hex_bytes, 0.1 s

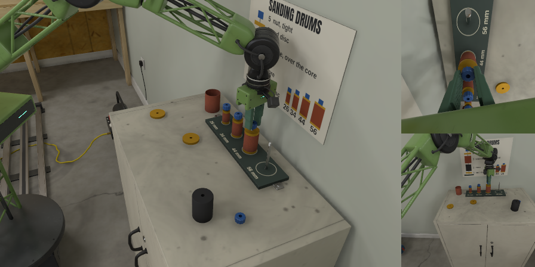R 158 557 800, 0 100 0, -79 0 -62, 25. Base. Camera 656, 1 59 81, 100 -1 0

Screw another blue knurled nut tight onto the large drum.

8027FE809800800800DB0800800800
